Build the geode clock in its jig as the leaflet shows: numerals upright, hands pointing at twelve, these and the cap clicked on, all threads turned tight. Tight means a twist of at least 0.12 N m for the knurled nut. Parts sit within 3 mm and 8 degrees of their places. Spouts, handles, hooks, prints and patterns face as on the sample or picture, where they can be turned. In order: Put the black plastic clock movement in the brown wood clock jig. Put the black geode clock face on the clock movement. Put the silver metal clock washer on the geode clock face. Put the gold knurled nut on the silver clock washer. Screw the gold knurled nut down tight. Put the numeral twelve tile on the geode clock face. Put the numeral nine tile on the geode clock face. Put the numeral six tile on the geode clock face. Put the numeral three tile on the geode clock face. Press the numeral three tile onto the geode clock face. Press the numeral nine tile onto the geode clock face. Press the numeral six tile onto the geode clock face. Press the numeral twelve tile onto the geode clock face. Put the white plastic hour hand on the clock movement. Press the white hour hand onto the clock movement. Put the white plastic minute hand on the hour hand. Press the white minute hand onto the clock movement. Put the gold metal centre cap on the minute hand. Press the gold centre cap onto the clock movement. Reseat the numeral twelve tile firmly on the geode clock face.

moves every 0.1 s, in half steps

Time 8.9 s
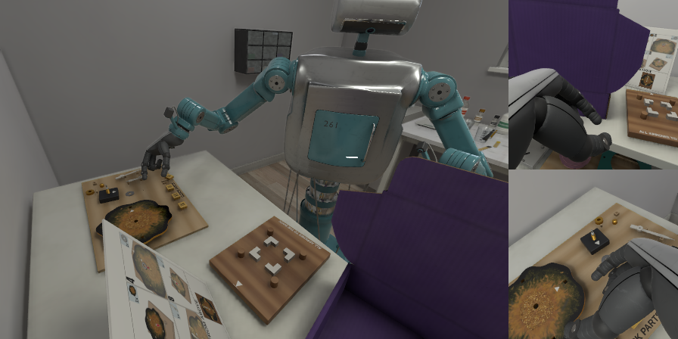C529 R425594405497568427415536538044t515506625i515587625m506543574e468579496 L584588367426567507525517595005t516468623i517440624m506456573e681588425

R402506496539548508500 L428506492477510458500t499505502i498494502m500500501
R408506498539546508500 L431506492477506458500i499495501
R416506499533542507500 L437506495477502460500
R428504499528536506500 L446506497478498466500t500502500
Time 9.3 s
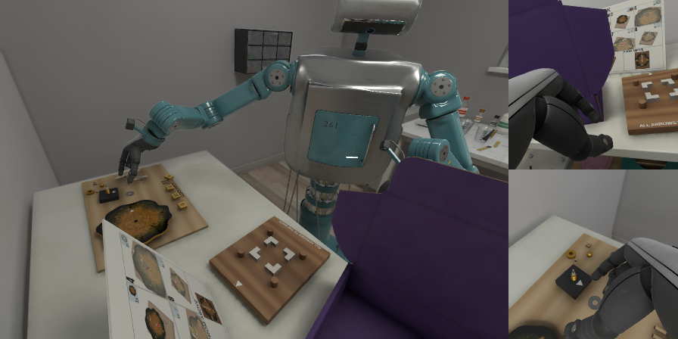C529 R404596406472584454432517571044t515506625i515587625m506543574e456569477 L570591365450587497535524591012t515472625i515434625m506456574e662592410

R440504499525530505500 L454504499480496473500
R451504498519524504500 L461504499483496478500
R462504496515518505500 L471504500486496483500
R475502497509512503500 L481502500491498489500
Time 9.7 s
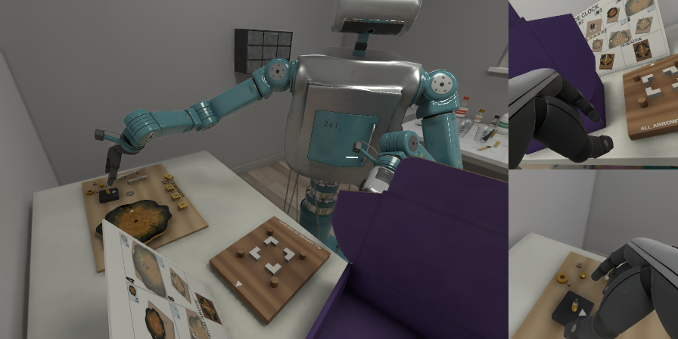C529 R393597406462589473447503585044t515506625i515587625m506543574e455566462 L562592364467593484537529588013t515473624i515434625m506456574e649593405

R486500497506508501500 L488500500494500494500
L496502500498500497500
hold
R500502500
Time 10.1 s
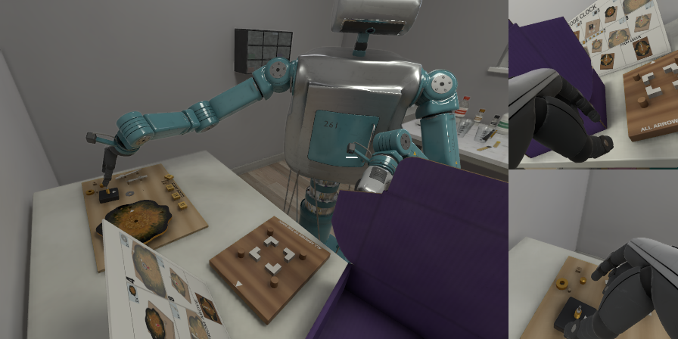C529 R391597406461589477450500587044t515506625i515587625m506543574e455565459 L561592364470593481538530588013t515473624i515434625m506456574e647592405

hold
hold
R500506500
R498514501
R496528500500502500500
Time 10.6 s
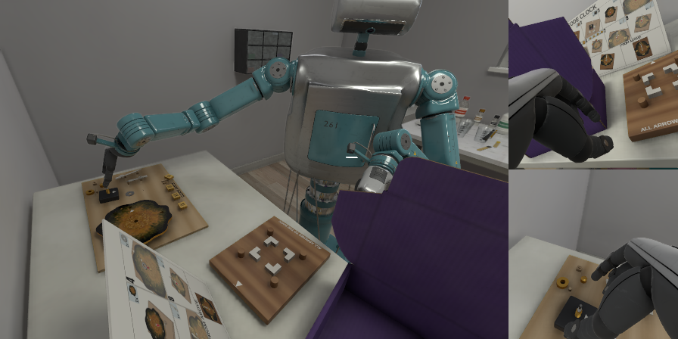C529 R390598406461589477450500586044t515506625i515587625m506543574e456566459 L561592364469593481538530588013t515473624i515434625m506456574e647592405

R494536502500504500500
R494542502
R495544503501502502500
R498544501
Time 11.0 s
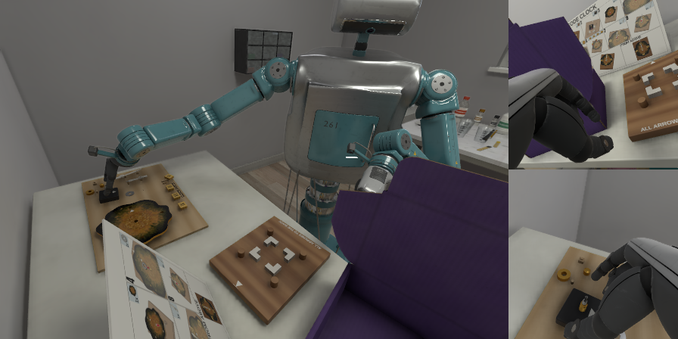C529 R389607407460589478452500588044t515506625i515587625m506543574e457569458 L561592364469593481538530588013t515473624i515434625m506456574e647592405

R500540500
R500530500
R500520500
hold
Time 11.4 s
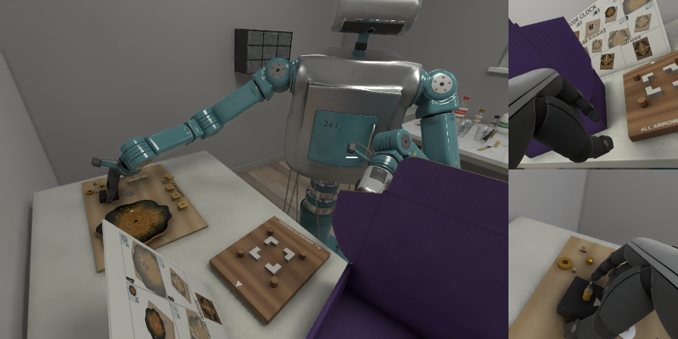C529 R389613407460589478452500588044t515506625i515587625m506543574e459571457 L561592364469593481538530588013t515473624i515434625m506456574e647592405

R500502500
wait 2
Rt500504500i500495500
hold
Ri500495500
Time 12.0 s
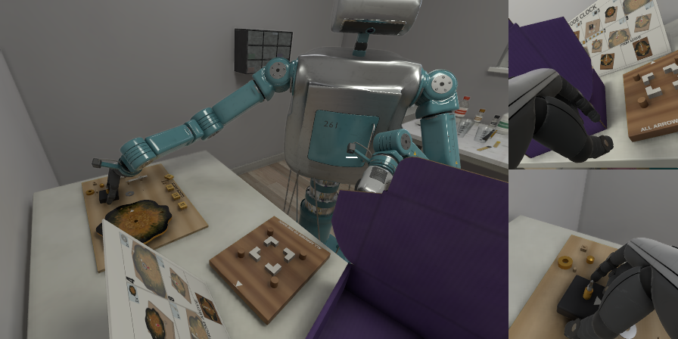C529 R389614407460589478452500588040t515508625i516583625m506543574e459571457 L561592364469593481538530588013t515473624i515434625m506456574e647592405

Rt500503500i500495500
Rt500503500i500495500
Ri500495500
Rt500503500i500495500
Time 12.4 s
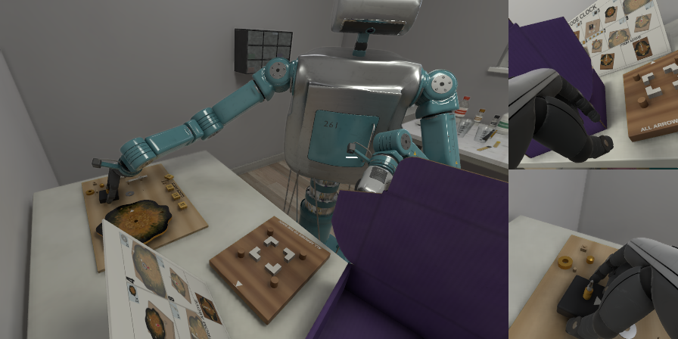C529 R389614407460589478452500588034t516511625i516578625m506543574e459571457 L561592364469593481538530588013t515473624i515434625m506456574e647592405

Rt500504500i500495500
Rt500501500i500499500
Rt500505499i500496499m500500498
Rt500509499i501492499m500500497
Rt500510499i501490499m500500497
Rt500511499i501489499m500500497
Rt500512499m500500497
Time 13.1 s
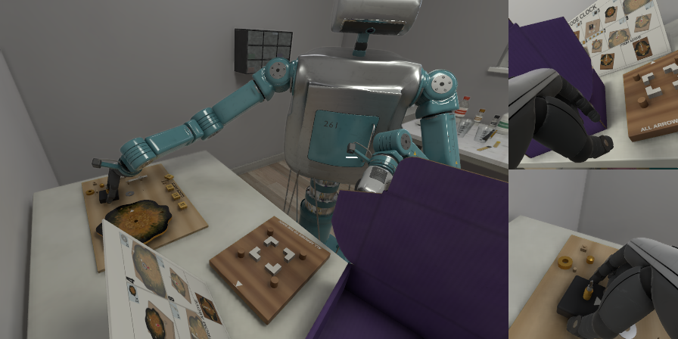C529 R389614407460589478452500588032t515513624i516575625m506543571e459571457 L561592364469593481538530588013t515473624i515434625m506456574e647592405

Rm500500497
Ri501489498m500500497
hold
R500496500m500500497 L497500499
R500486500e493490504 L493500500
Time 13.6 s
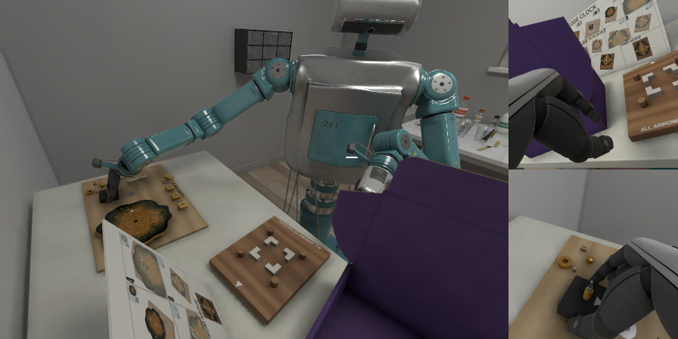C529 R389613407460589478452500588031t515513624i516575625m506544567e459571457 L561592364469593481538530588013t515473624i515434625m506456574e647592405

R500472500m500500497 L487500501503498501500
R504458500500496500500 L479500501504498502500
R514448496500490500500 L469502501504498502500
R524442489500480500500t501511499m500501499 L461506502504498502500
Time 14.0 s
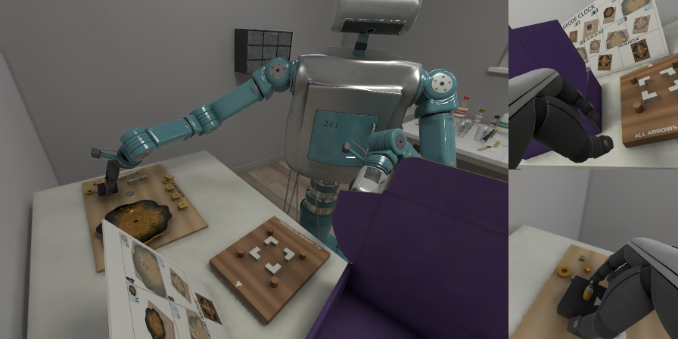C529 R391605406460589477449500586031t515513624i516575625m506544564e457568460 L556592364469593483536528589013t515473624i515434625m506456574e642593404

R537446483500468500500 L457512504505498504500
R551454479500458500500 L462516503505498504500
R565466475502448499500e486482559 L468520502504498502500
R575480468502438499500 L475522502504500502500
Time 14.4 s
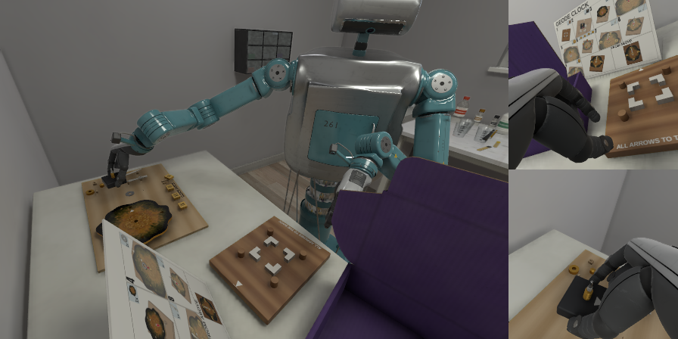C529 R401595402469589467426499567032t515513624i516575625m506544563e454565470 L548595364467593486534526590013t515473624i515434625m506456574e635594406

R580492465499434498500 L482522502
R580498465499434498500 L491520501
R579500463499434498500 L497516499
R579502463499432498500e494478539 L502512499500498500500
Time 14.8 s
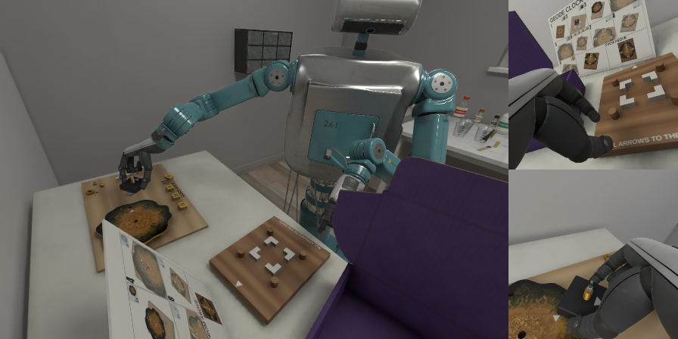C529 R419594394488589456403499524032t515513624i516575625m506545563e453562481 L545599365466593487535525590013t515473624i515434625m506456574e634594407

R579500463500432500500e495476532 L502508499
R578500462500434500500e495480522
R578500462499434498500e495480515 L500500500
R579502461499434498500e493478507
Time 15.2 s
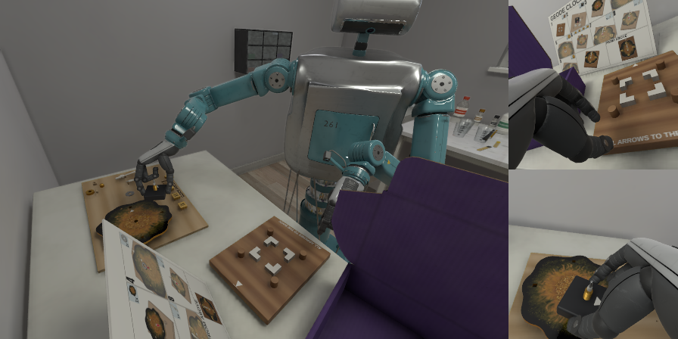C529 R437594386510589456403499475032t515513624i516575625m506545563e452557486 L546600365466593487534525591013t515473624i515434625m506456574e635595408

R578500459499434498500
R578500459499432498500
R578498459499432498500
R578500459499434498500
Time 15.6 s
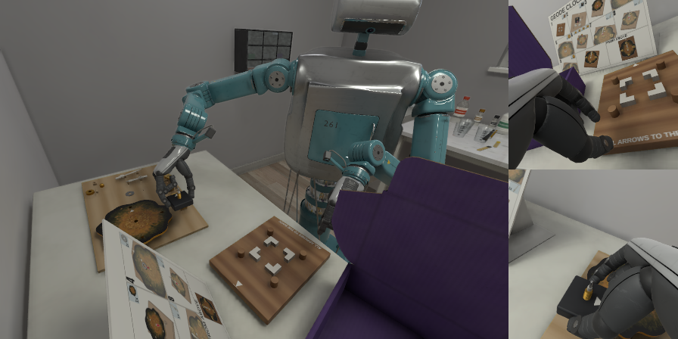C529 R455594378530589467427500432032t515513624i516575625m506545563e449553484 L546600365466593487534525591013t515473624i515434625m506456574e635595408

R575500458499434498500
R577500457500434500500t502512499i500489498m500501499
R579500456500434500500
R582500457499434498500
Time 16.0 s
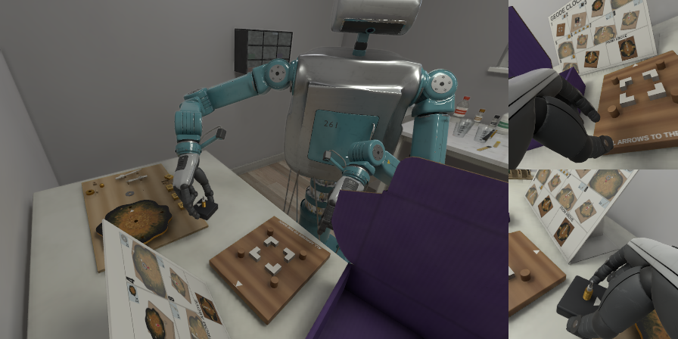C529 R473595370543589485467500406032t516513624i515575625m506545563e451558472 L546600365466593487534525591013t515473624i515434625m506456574e634595408

R583500456499434498500
R583500456499432498500
R584498457498432501500
R584498457498434501500
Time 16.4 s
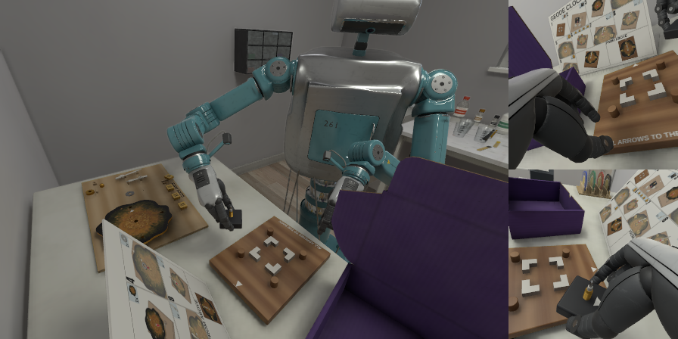C529 R491595361545589507516500401033t516513624i514575625m506545562e458566452 L546600364466593487534525591013t515473624i515434625m506456574e634595408

R583504458498436501500
R580512462500438500500
R571520466500444500500t500512499
R558530472500454500500
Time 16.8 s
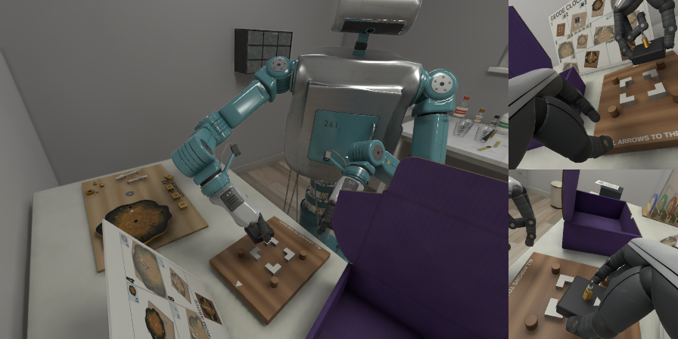C529 R507597354538589527558500418033t516513624i514575625m506545562e470566430 L546600364466593487534525591013t515473624i515434625m506456574e634595408

R542538480498468501500
R527538487498480501500
R515532493500490500500
R505526497500496500500
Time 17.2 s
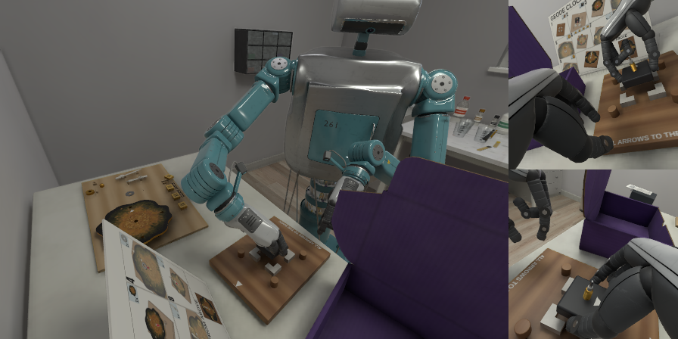C529 R514604351533589533571500430033t516513624i514575625m506545562e479566421 L546600365466593487534525591013t515473624i515434625m506456574e635595408

R500516500t499512499
R498508501
hold
hold
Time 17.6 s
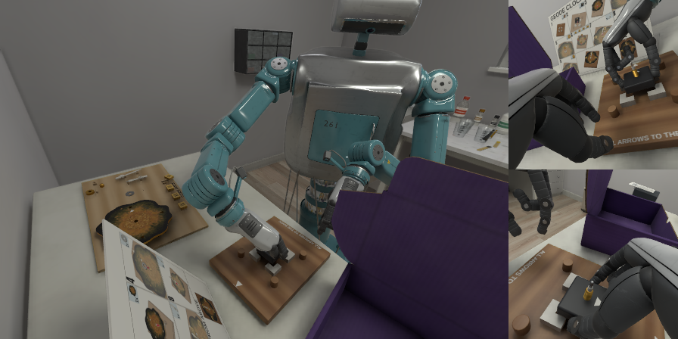C529 R514607351532589533572499430033t515513624i514575625m506545562e480567421 L546600365466593487534525591013t515473624i515434625m506456574e635595408

hold
R502498499
hold
R503500498499500498500
R503502498
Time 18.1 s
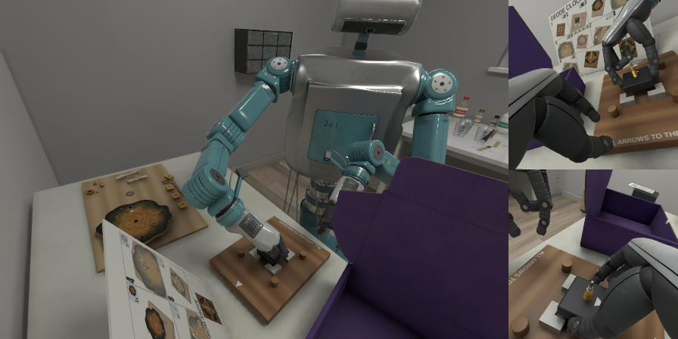C529 R515607351533589532572499430033t515513624i514575625m506545562e480567421 L546600365466593487534525591013t515473624i515434625m506456574e635595408

R503506501
R501510502
R500512500
R500514500
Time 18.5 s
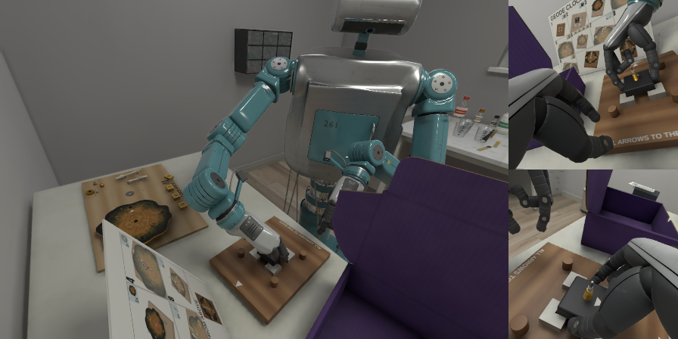C529 R515609351533589532572499430033t515513624i514575625m506545562e480567421 L546600365466593487534525591013t515473624i515434625m506456574e635595408

R500512500
R500508500
hold
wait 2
Rt500506500i501495500 Lt500506500i500494500
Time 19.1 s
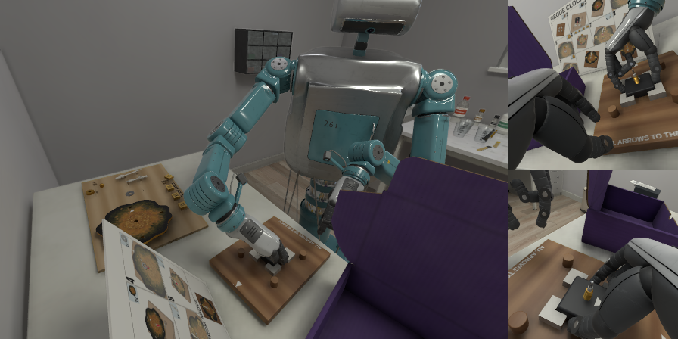C529 R515610351533589532572499430033t515513624i514575625m506545562e481568421 L546600365466593487534525591013t515473624i515434625m506456574e635595408

Rt499500500i500499500 Lt500511500i500488500
Rt500499500i500501500 Lt500514500i500486500
Rt500498500i500501500
Rt501498500i500502500
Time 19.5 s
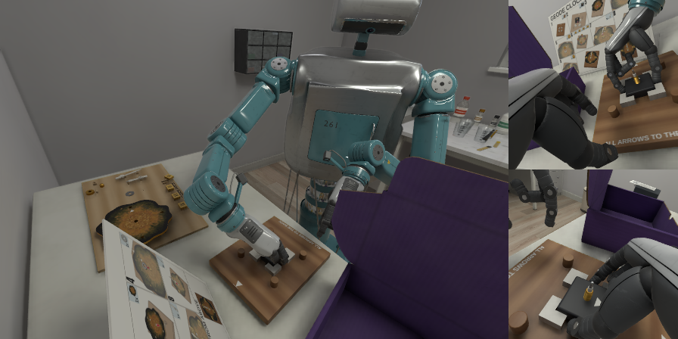C529 R515610351533589532572499430035t514511625i514577625m506545562e481568421 L546600365466593487534525591032t515486624i515420625m506456574e635595408

Rt500497500i500503500
hold
Rt501500500i500504500m500499505
R500498500t501502500m500498507 L500494500
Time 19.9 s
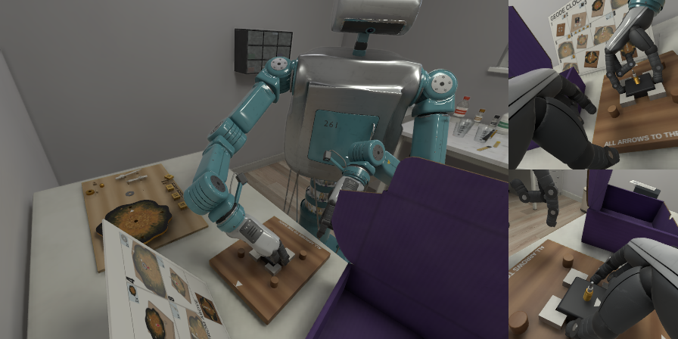C529 R515610351533589532572499430039t515509625i514581626m506545565e481568421 L546600365466593487534525591035t515488624i515419625m506456574e635595408

R500490500i501502500m500498507 L500486500
R500480500t500502500m500499507 L500472500
R500468500m500500505 L500458500
R500458500t500501500 L500444500e483482473
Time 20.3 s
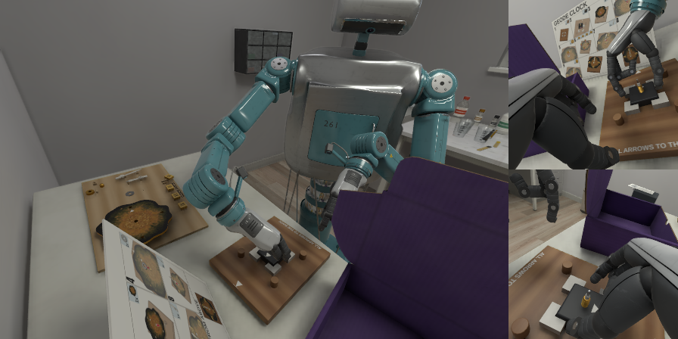C529 R515605351533589532572499430037t515511625i515582626m506543573e480567421 L546593365466593487534525591035t515488624i515419625m506456574e633593406

R500452500 L498438501500502500500e482474464
R500448500m500500501 L496438500499504498500e486464452
R501446497500502500500 L492440503498510494500e487454444
R503448493500506500500 L486450504496518491500e494448442
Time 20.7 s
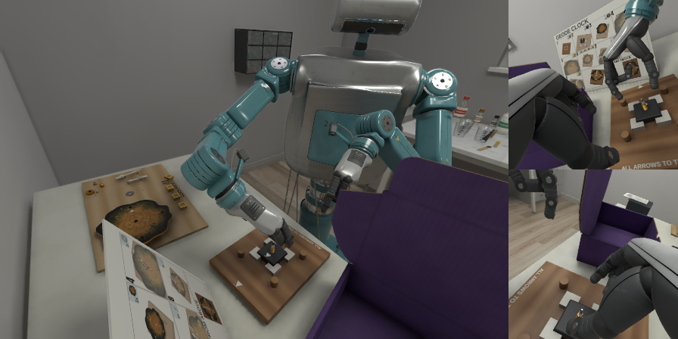C529 R515594350533589532571499429037t515511625i515582626m506543574e478564420 L544580365468594487539525588035t515488624i515419625m506456574e629586396

R506454491498512501500 L479464504494526487500e495450451
R509462485498518504500 L476482504490534485500e498460463
R513474480496524505500 L475500502486542483500
R516486473494530509500 L476518496484548482500
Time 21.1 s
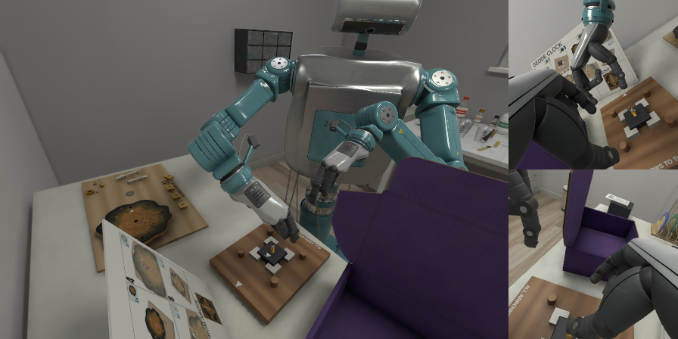C529 R517587347534591524560499420037t515511625i515582626m506543574e476562421 L540578366476596487564526572035t515488624i515419625m506456574e629577388

R520500468495538510500 L480530491479550483500
R522510467495540510500 L487540487479548485500
R520520468495536510500 L495546482478546488500
R516524473495530508500 L501548480480542491500e531502499
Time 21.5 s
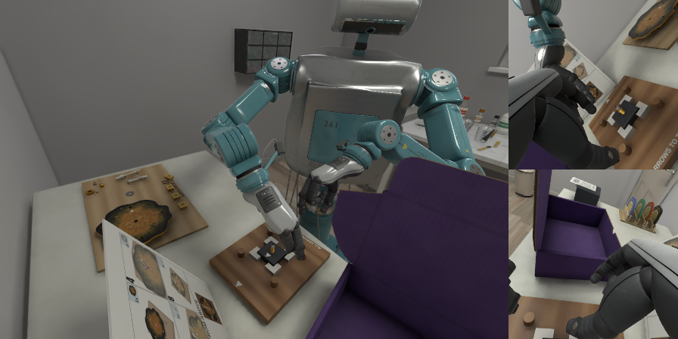C529 R521589339532594512536500407037t515511625i515582626m506543574e476564422 L538587362481596479587526541035t515488624i515419625m506456574e634574385

R515524479497524507500 L504544481484534494500e525504503
R509522485499518506500 L504536483488524496500
R505516490498512504500 L502526489492516498500
R504510495498506501500 L501516494494510499500
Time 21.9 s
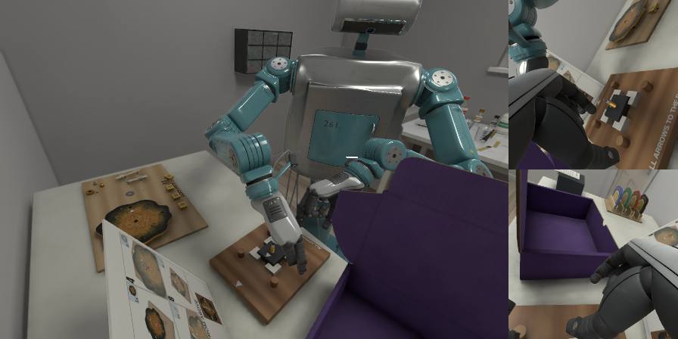C529 R523594336530595507524500403037t515511625i515582626m506543574e478566422 L538594359480595474594526524035t515488624i515419625m506456574e639575385

hold
L500500500
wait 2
B500499497
L500500500 B501496489
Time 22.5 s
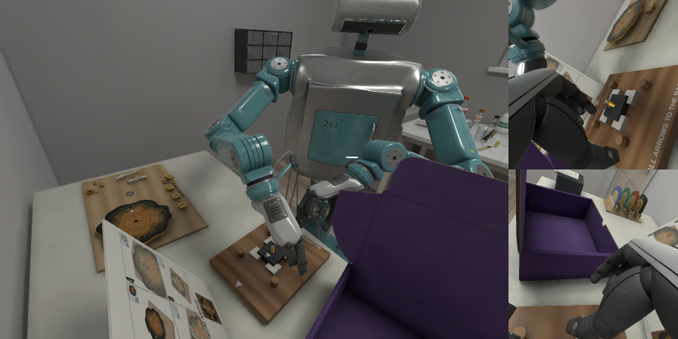C529 R523594336530595507524499403037t515511625i515582626m506543574e478566422 L538594359480594474594526522035t515488624i515419625m506456574e639575385

B503493477
B504489465
B505486454
B506483445
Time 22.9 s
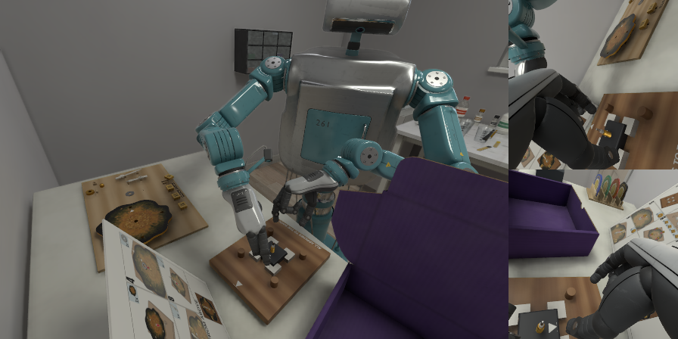C529 R504594342531595504514499401037t515511625i515582626m506543574e468566433 L521594364477594476596526513035t515488624i515419625m506456574e624575380

B507480437
B507478431
R498502501 B507477427
B507476426
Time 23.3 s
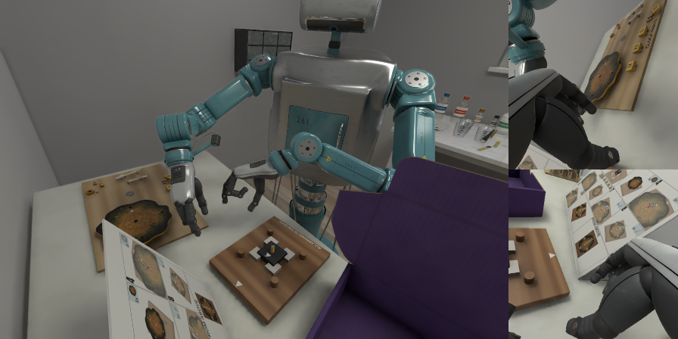C529 R467594362531595497493499400037t515511625i515582626m506543574e451566457 L488594379473594481596526492035t515488624i515419625m506456574e593575373

B507476426
B507477427
B507479431
B507481438
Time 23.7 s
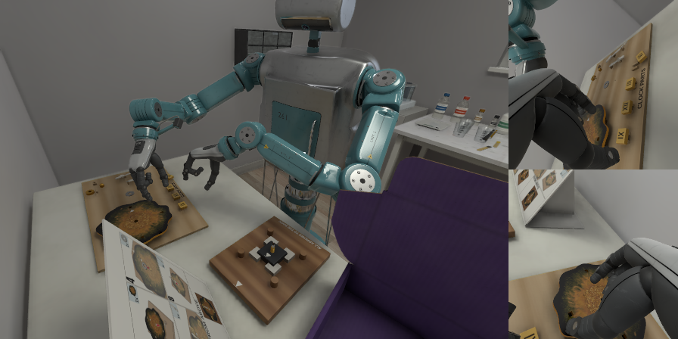C529 R433594391529595490471499404037t515511625i515582626m506543574e439566487 L458594402469594488592526471035t515488624i515419625m506456574e558575373

B506483445
L502500499 B505486454
B504489465
B502492476
